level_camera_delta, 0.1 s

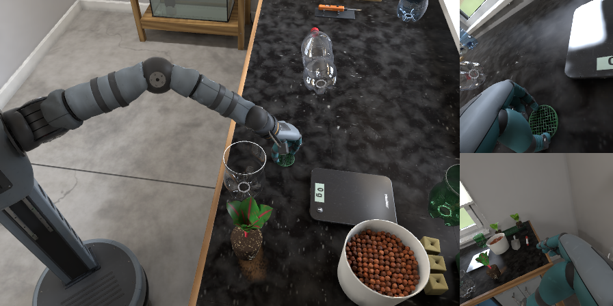R -439 492 145, 63 54 56, 71 -9 -70, 96, tips 15 -12 123, 21 106 124, 4 106 125, -13 107 122, -28 104 102. L 151 834 669, 0 100 0, -87 0 -49, 27, tips 15 -16 124, 15 -74 125, 6 -43 69, -10 -40 61, -21 -40 55. Camera 849, -1 78 63, 100 2 0

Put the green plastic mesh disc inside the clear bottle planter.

R500500500 L498501500500500501485t500496500i501505499m500500498r500499499l500499498
